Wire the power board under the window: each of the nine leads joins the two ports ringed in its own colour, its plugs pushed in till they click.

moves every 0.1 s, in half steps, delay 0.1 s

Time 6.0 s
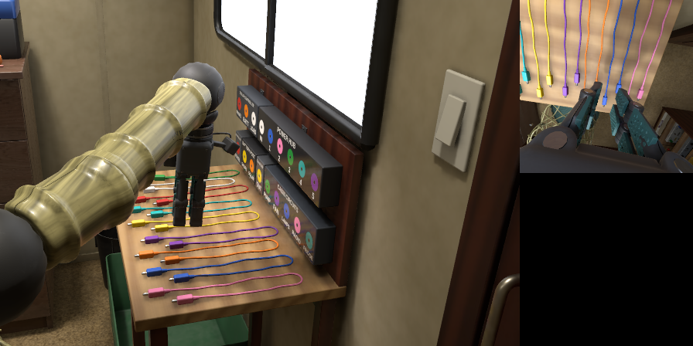C525 R475632462492600498525500403026e437587352

R521568475500484498500
R508550490498492498500
R504532498
R500516500
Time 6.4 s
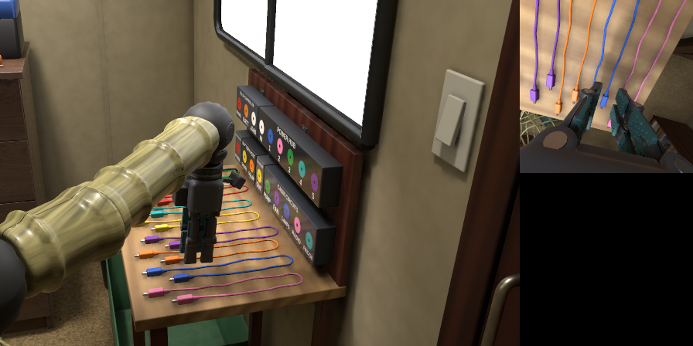C525 R478644459492600497533500406026e434589350

R500506500
hold
hold
hold
hold
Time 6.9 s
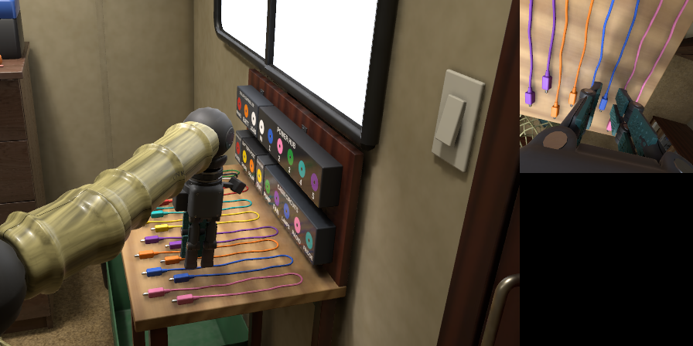C525 R478645459493600497532500405026e434589350

R498498502
hold
R498496502
hold
hold
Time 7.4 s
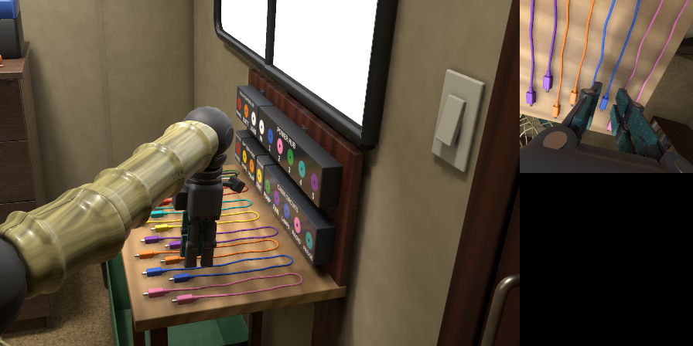C525 R478644459493600497532500405026e434589350

R500500500500500500495
R500504500
R498508498
R496516496500504500500
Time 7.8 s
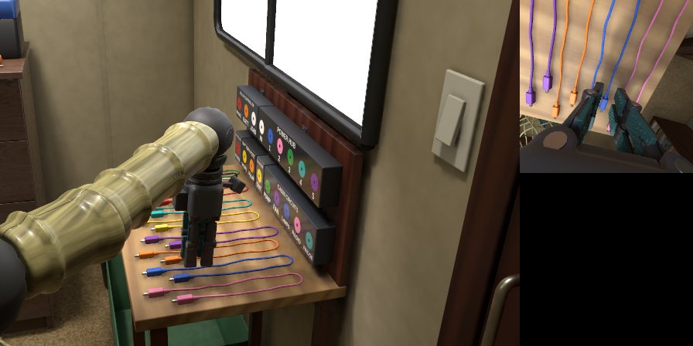C525 R478645459493600497532500405021e434589350

R494524494
R496528496500504500500
R498526498
R498518500
